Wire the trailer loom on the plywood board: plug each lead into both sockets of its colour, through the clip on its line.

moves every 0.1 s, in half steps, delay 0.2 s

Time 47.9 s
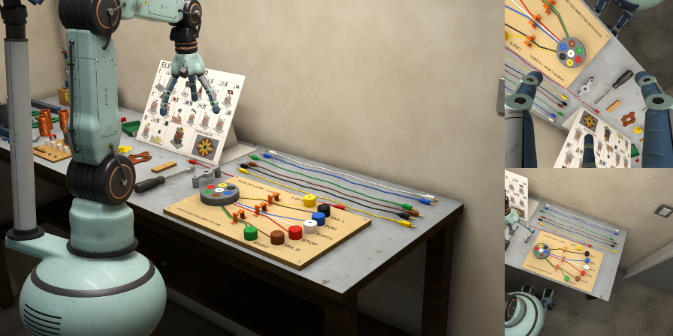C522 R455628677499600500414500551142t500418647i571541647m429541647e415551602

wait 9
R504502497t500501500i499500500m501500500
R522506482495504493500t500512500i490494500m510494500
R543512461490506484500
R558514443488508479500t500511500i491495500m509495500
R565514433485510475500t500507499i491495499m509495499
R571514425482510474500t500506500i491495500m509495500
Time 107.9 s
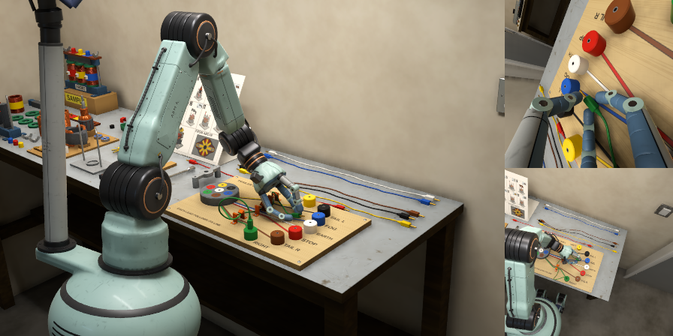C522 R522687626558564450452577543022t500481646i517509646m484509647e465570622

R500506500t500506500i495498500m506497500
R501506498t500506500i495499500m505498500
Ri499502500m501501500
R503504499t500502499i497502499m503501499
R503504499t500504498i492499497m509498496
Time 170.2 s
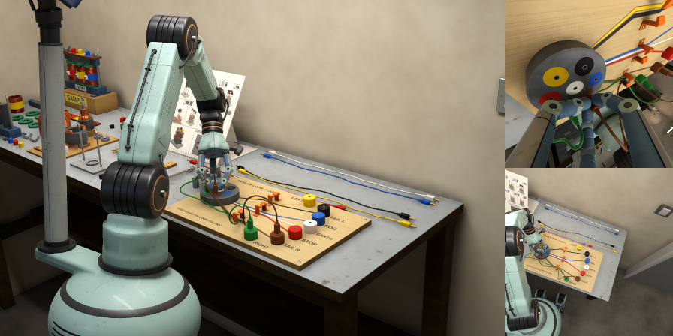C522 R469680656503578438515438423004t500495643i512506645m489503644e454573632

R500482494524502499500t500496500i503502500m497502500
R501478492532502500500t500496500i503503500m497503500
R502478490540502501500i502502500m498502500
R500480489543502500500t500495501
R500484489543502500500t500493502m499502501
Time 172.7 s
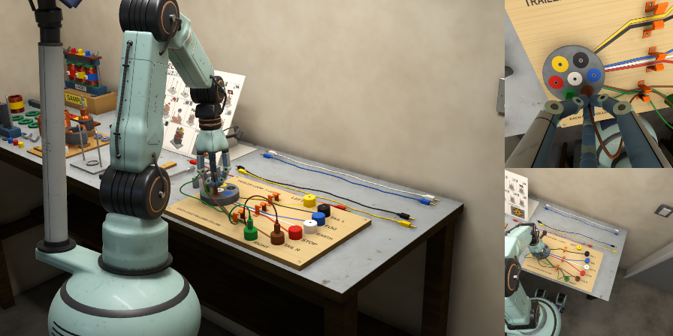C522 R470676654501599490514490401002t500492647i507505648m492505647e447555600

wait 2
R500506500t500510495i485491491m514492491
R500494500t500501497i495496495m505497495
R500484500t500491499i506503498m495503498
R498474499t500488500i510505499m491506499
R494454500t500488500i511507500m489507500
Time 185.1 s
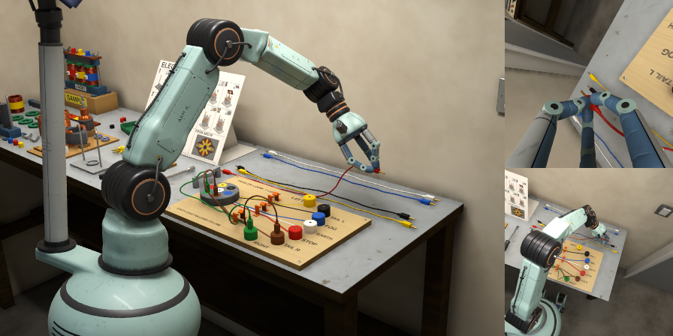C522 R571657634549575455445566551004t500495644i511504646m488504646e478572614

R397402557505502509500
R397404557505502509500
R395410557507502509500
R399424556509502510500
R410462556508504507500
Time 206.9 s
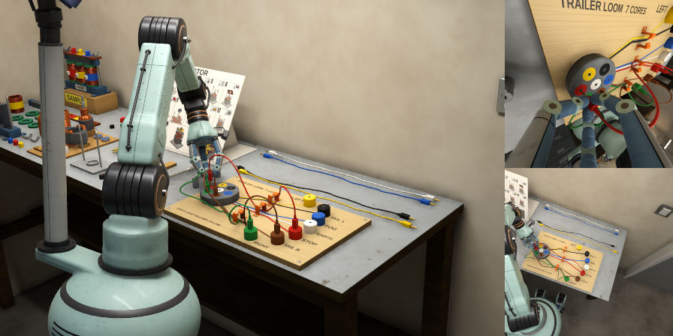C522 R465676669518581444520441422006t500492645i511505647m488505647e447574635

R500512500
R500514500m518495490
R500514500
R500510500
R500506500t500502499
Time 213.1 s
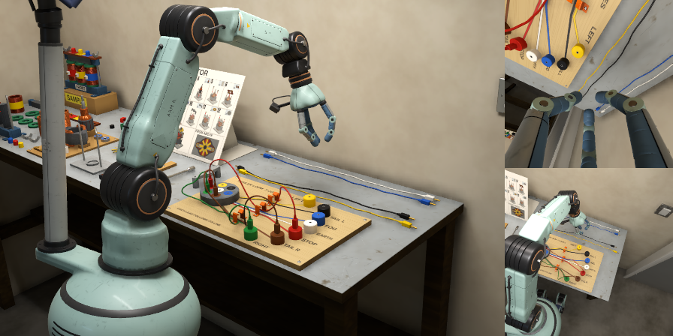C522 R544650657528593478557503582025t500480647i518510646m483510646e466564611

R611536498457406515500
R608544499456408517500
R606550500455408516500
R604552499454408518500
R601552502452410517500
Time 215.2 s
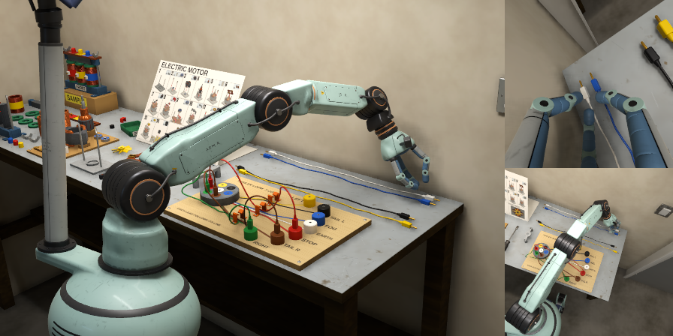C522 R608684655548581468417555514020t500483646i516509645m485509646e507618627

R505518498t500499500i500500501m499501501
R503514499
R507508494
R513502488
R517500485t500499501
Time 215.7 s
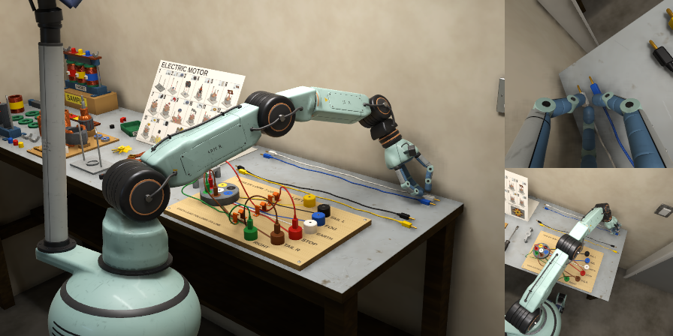C522 R610688653549581468418555514018t500483646i514509646m486508646e509621626

R518500483
R515500484
R511500489
R506500496
R503498499
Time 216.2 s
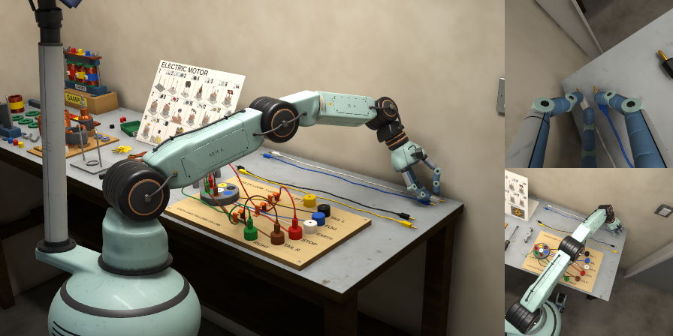C522 R614688650549581468418555514021t500481647i516509646m484509647e511624624

R500488500
R500478500501502498500
R500476506506512491500
R498478514509522482500
R498478521510526476500
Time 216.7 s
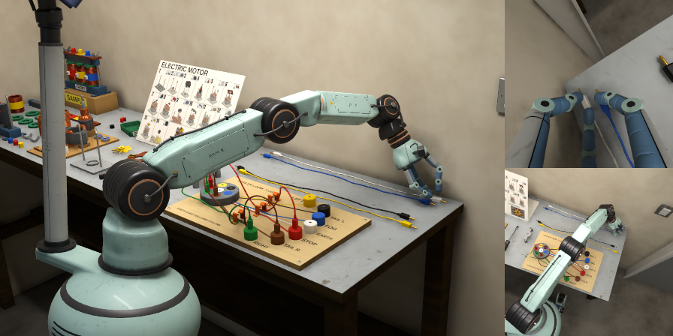C522 R615686649549581468418555515021t500481647i516509646m484509647e511623624

R498476521512526475500
R498482514510520480500
R501488509505514487500
R500494504502506494500
hold
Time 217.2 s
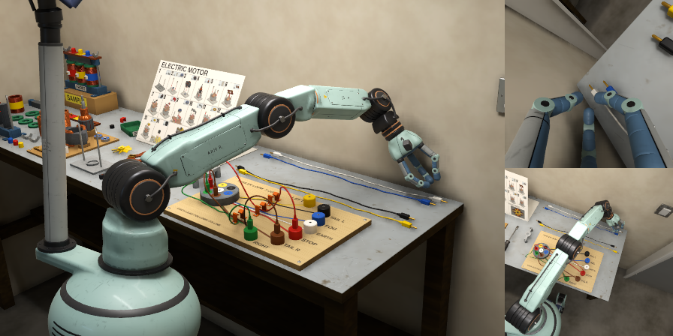C522 R615680653557574464435567537021t500481647i516509646m484509647e508621627

hold
hold
R499514491493484512500
R498528484487468527500
R499534482486464529500
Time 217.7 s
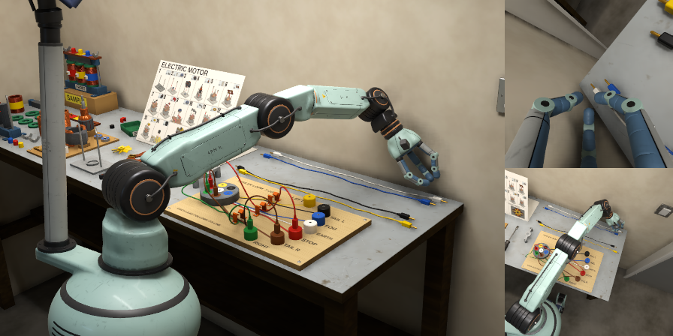C522 R615679654558573463438568539021t500481647i516509646m484509647e508622628

R500536485488466525500
R499528491491478516500
R499518497
R507510494
R513504488
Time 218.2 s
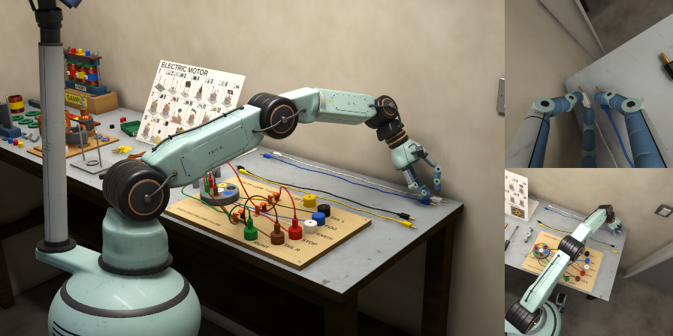C522 R614687650550581470418555512021t500481647i516509646m484509647e510621624

R517500485
R518500483
R517500485
R513500490
R506498496
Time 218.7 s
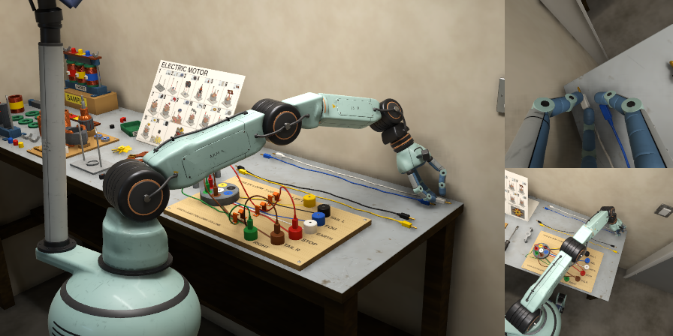C522 R617689647550581470417555511021t500481647i516509646m484509647e512625622

hold
R500488500
R499478502501502498500
R500474506506510491500
R497478514509520482500
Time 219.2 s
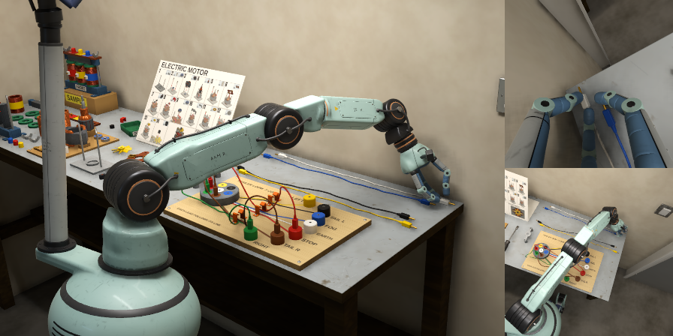C522 R619688646550581470417555511021t500481647i516509646m484509647e513626622

R495478517512526477500
R497476518512528477500
R499482513510522480500
R498488510507512488500
R498494506504506495500
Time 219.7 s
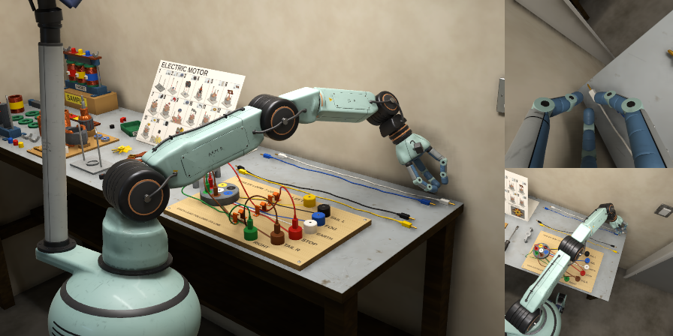C522 R619681649557575467431565531021t500481647i516509646m484509647e510622624

R500498500501502498500
hold
R500500500
R500502500499498502500
R506510496499488508500
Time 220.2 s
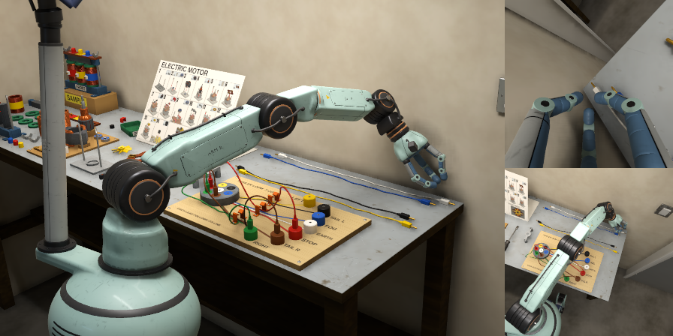C522 R619679650559573466437568537021t500481647i516509646m484509647e509621625

R510520491498476516500
R513526490498468521500
R515528491499466519500
R512528492498472514500
R507526494499482508500
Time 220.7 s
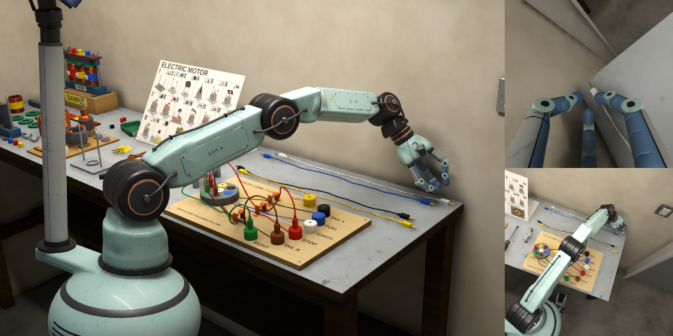C522 R621684649555580475423560522021t500481647i516509646m484509647e512621621

R503520499500490504500
R500514500
R496508494
R488504487
R483500482
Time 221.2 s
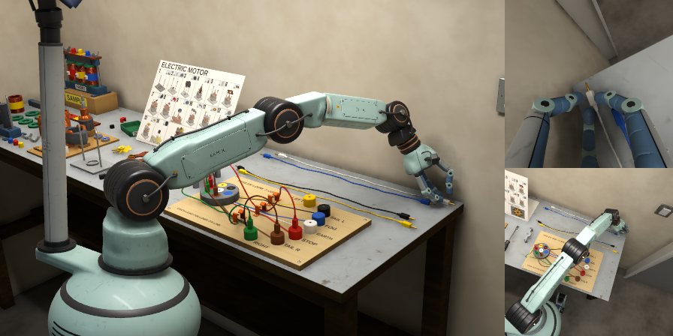C522 R622689648553583481418556512021t500481647i516509646m484509647e513622619

R482498482
R486500486
R489500489
R494500493
R499496497
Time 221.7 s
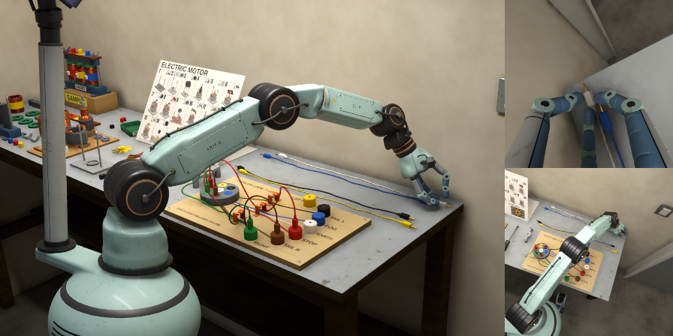C522 R618690644553583482418556513021t500481647i516509646m484509647e511613618

R501488498
R500480500500502500500
R496486505500516494500
R492494510501530487500
R491498511502536484500
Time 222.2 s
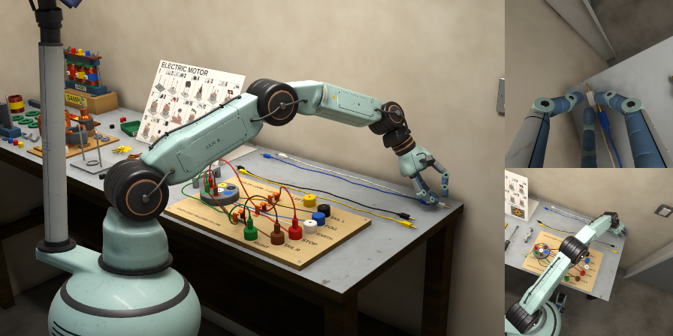C522 R617687643553582480419556515021t500481647i516509646m484509647e509610618

R491500511502536479500
R493500508501528481500
R495500507501518487500
R497500503500510494500
hold
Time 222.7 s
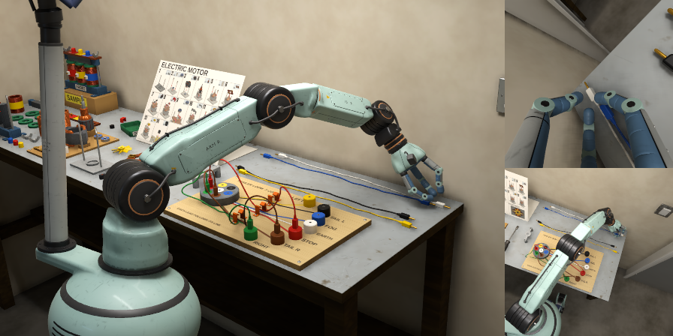C522 R615686645557575466435567536021t500481647i516509646m484509647e508614623

hold
hold
R503502499
R506504496499502502500
R506506496499504502500
R506506496500504500500
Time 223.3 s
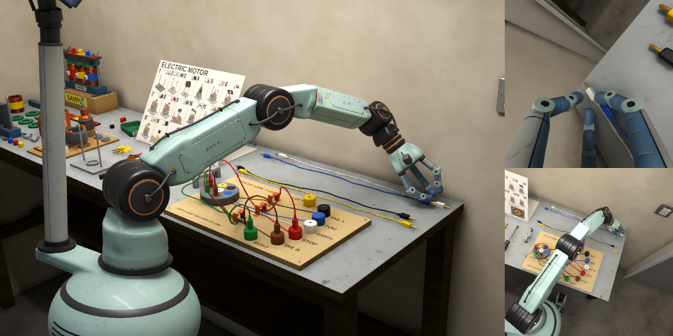C522 R615686646558573464438568539021t500481647i516509646m484509647e508615624

R508506497500504500500
R508506497500504500500
R506508496500504500500
R507506494500504500500
R509506495500504500500
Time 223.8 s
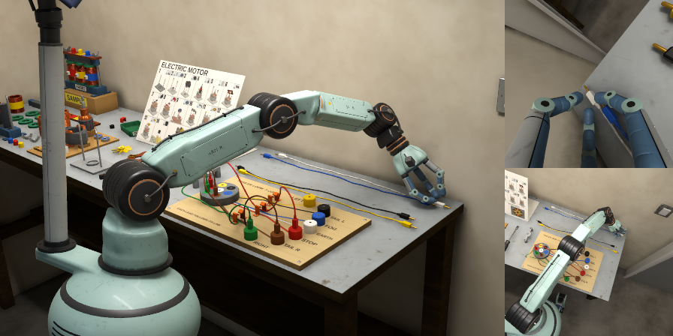C522 R617688644556573461439568541021t500481647i516509646m484509647e510621624

R508506497500504500500
R505506498500504500500
R503508499
R501508498
R501508498
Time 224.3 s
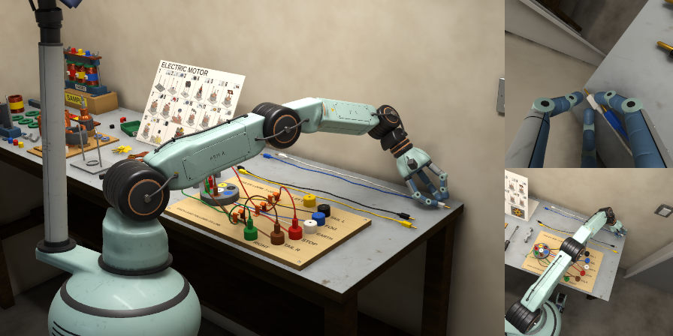C522 R619690643554574459441568544021t500481647i516509646m484509647e512628624

R500508500
R500508500
R500508500
R500500500
hold
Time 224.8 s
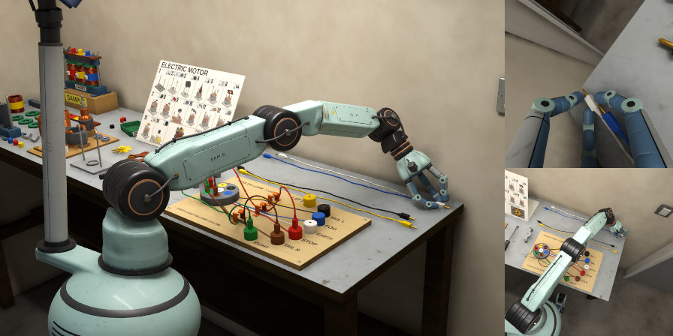C522 R619691643554573459441568544021t500481647i516509646m484508646e512629624

hold
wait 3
R500502500t500505500i497498501m504499501
R500504500m504498500
Rt500506500i496498500m505498500
R500506500t500506500i495498500m505498500
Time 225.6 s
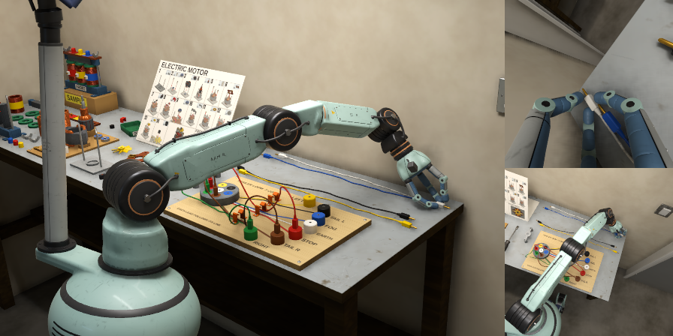C522 R619691643554573459441568544018t500483647i515508647m485508647e512629624

R502506501t500505500i499501500m501501500
R502506501t500506500i499501500
R501506498t500506500
Rt500503498i494499498m505499498
Rt500505496i490497496m510496496
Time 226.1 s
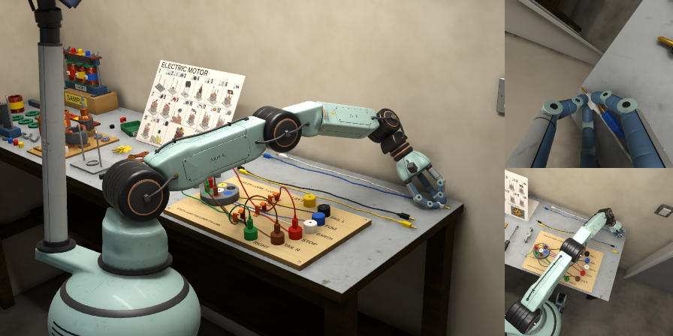C522 R619692643554573459441568544009t500491647i513505647m488505647e512629624

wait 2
Rt500506497i490497495m511497495
Rt500507496i489496494m512496494
Rt500508496i487496494m513496494
Ri487495493m514495493
Rt500509496i485495493m515495492
R500502500
R497488503
R492468510i485494491m516495491
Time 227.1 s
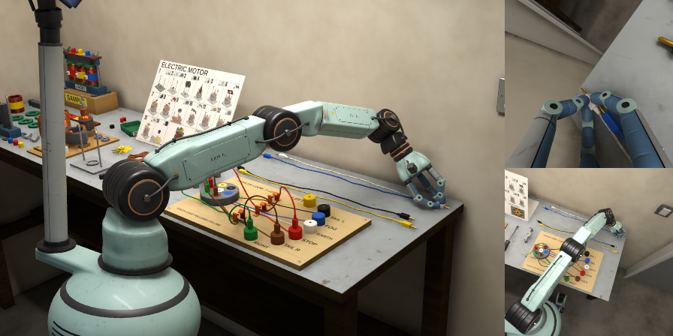C522 R619692643555573459441568544006t500492646i512504646m489504646e512629624

R477440525499500502500
R460418540497500501500t500506497i483494491m516494491
R443402555
R432390565
R422386570500502500500
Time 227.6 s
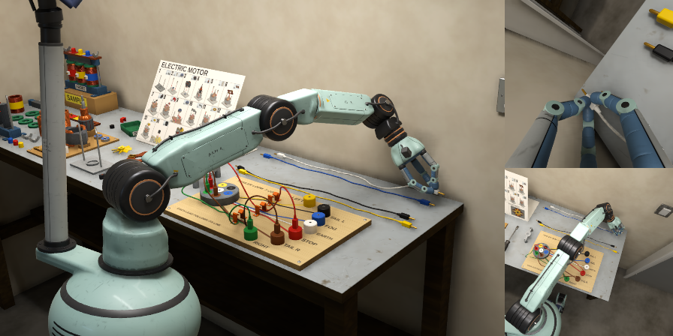C522 R612678650554573459441568543004t500495645i512504647m489505646e506617628

R414392564500504500500t500505497i483496491
R400398554501506503500
R388406543501506507500
R378414535503508508500
R374418529503508508500
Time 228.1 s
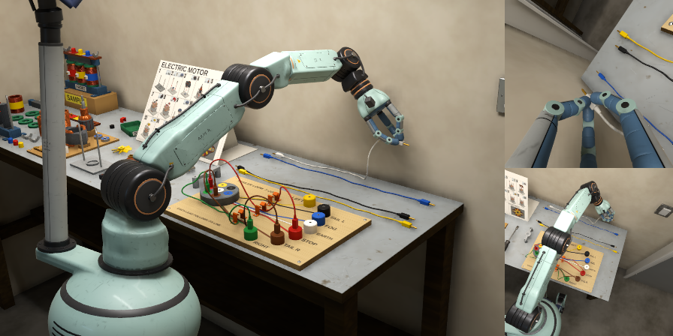C522 R591651665553573458441568544004t500495645i512504647m489505646e494602632

R369420525503508508500
R369422525503508508500
R371424525506506507500i482497491m516495492
R373436526507506505500
R377468526507510505500t500504498
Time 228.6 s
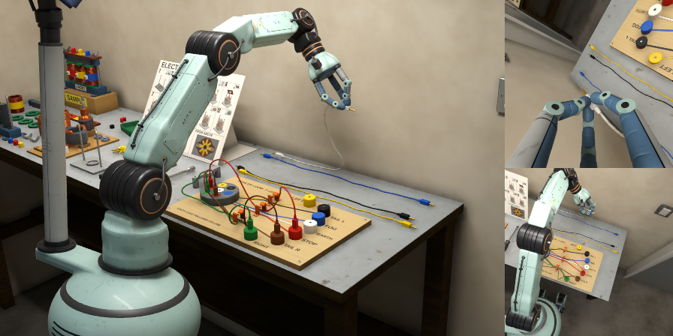C522 R556628673546578457440563550004t500495645i512504647m489505646e475581630

R387510528505514504500
R401562531502522505500m516494491
R411602533498528504500i482497490
R420624528496530498500
R426628517495528496500t500503498m517495491
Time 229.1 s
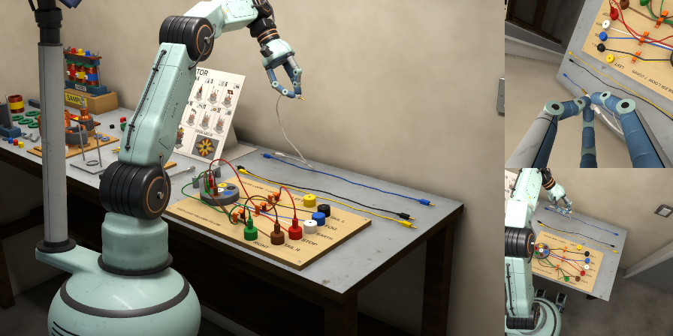C522 R524625680539581457445558559004t500495645i512505647m489505647e462573629

R438626499495528496500
R451620478493526495500
R470600451490518494500t500503499
R484580429488508493500
R495552412490498494500i481497490
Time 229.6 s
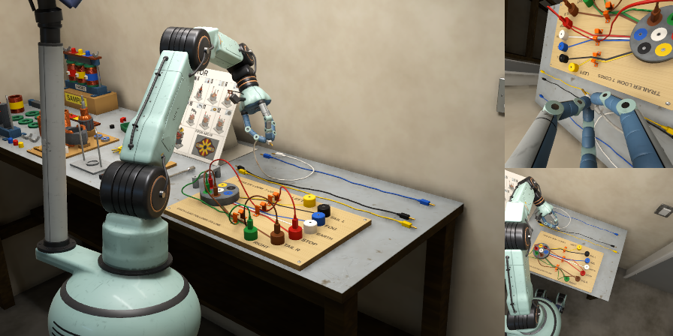C522 R505658681530577443465564568004t500495645i512505646m489505647e460582639

R500534399490490494500
R504522396491486494500m517495490
R505520392491484496500t500502499
R507520393493482497500
R506522399494482500500
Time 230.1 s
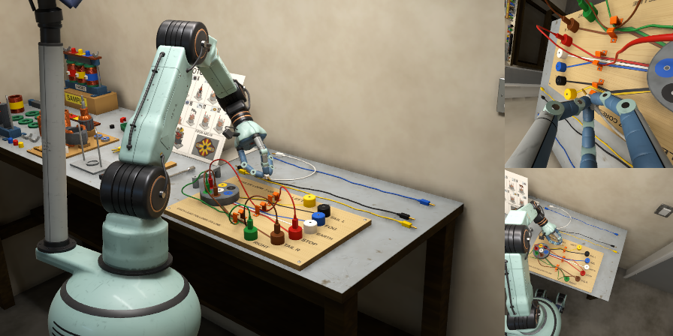C522 R504672657537568437468573560004t500495645i512505647m489505647e459575632

R504526415494480500500
R503526439494478498500
R502524464496478498500t500501499
R500518483496482498500
Rm518495490
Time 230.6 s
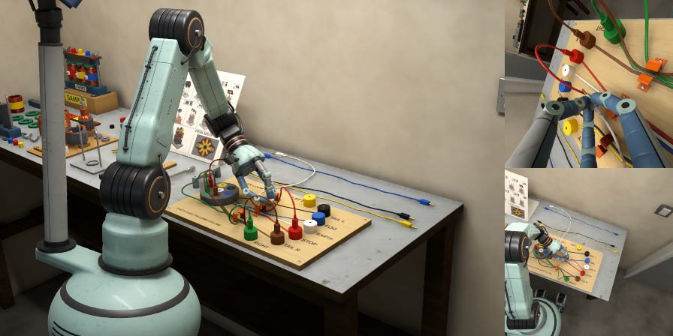C522 R506679632550563441459577549004t500495645i512505646m489505646e457567623

R500502500
R500500500
hold
R500502500500498500500
R500512496497494497500
R500524494496492494500
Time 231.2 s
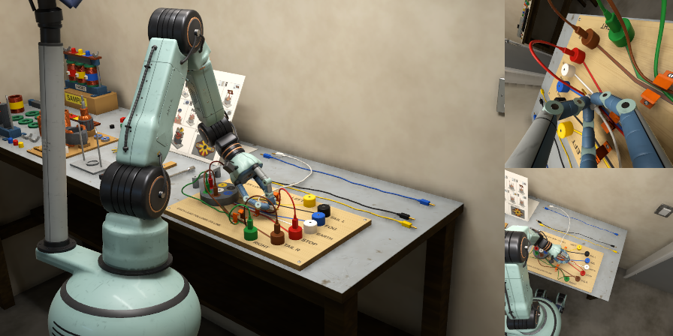C522 R506681630555562444456578544004t500494645i512505646m489505646e457567623

R500528496497494497500
R497522497
R497514497t500507496i485493492m514493492
R500504500
hold
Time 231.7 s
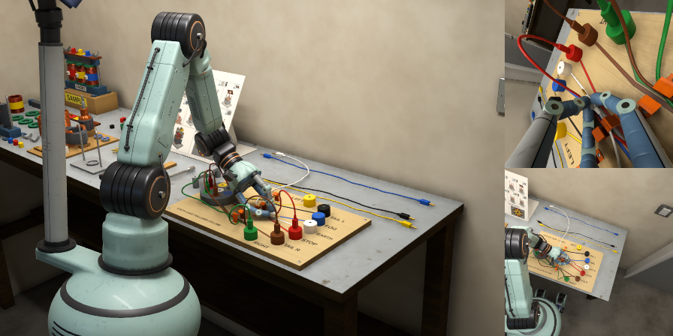C522 R506686629559559445456581540004t500494645i512505646m489505646e458571627

hold
hold
R507500499499498497500
R517500496
R526500495500494500500
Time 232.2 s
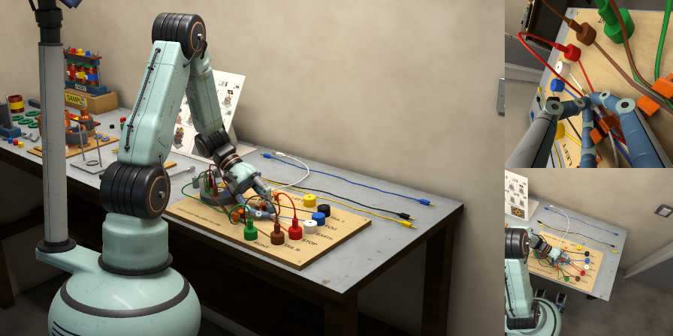C522 R506687629559559445456581540004t500495644i512504647m489505646e458571628

R528500494501490503500
R524494499503488503500
R521486506503490503500
R517474511503494503500
R516462515502496505500
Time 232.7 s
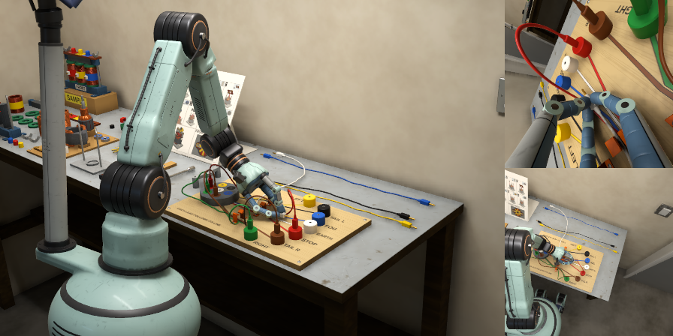C522 R513686628562561451453580538004t500495644i512504647m489505646e460570625

R510448517504500506500
R506440517506504507500
R507436516507506509500
R510434513509506510500
R523434496510508513500
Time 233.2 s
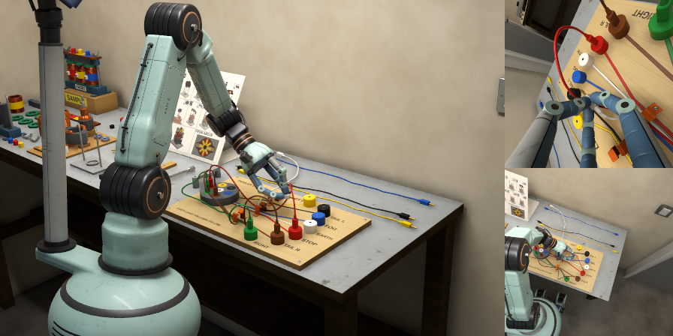C522 R516672633558567454447574542004t500495644i512504647m489505646e456562613

R539436477511510515500
R559438457510512517500
R572438439512512518500
R579436428515510517500
R574440429516506515500i484494491
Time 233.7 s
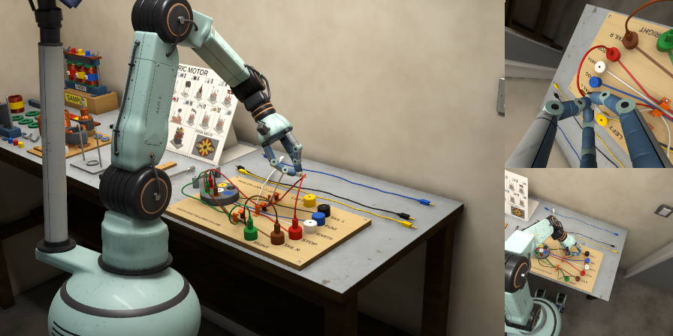C522 R526656627544579456442562553004t500496644i512504647m489505646e453557602

R561452434515500517500
R543476442515492521500
R513508451518484529500t500498504i497500501m502499501
R496520472513486522500
Ri496499501
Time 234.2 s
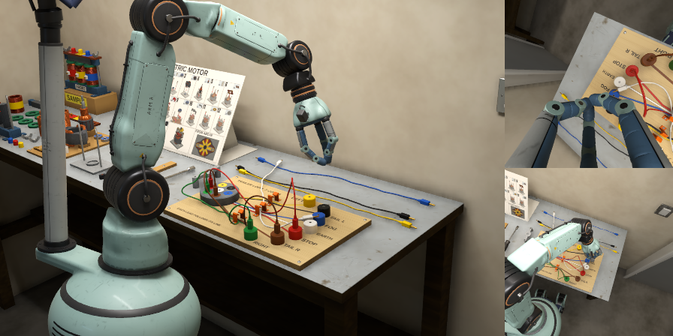C522 R541647609524593473429536561000t500497643i509504646m491505646e453554592

Ri493498499m506497499
Rt500501499i493498496m506497497
Rt500503498i491497495m508496496
Ri491497495
R500500500t500503499
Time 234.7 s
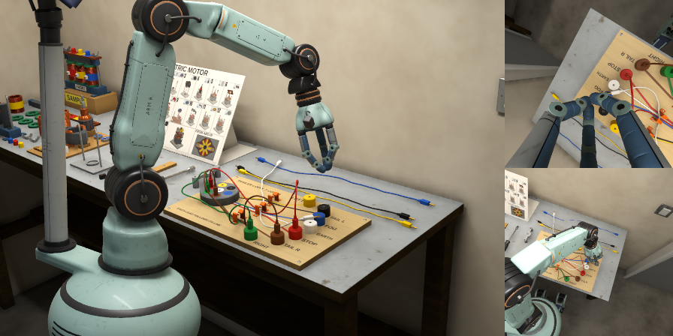C522 R540648608521594475427533560000t500496646i510504648m491505648e454554592

R498500506502502501500
R485500533504512500500t500502499i492497496
R469500561507524499500m506497497
R455504583511534500500
R446512597513540501500i493497497
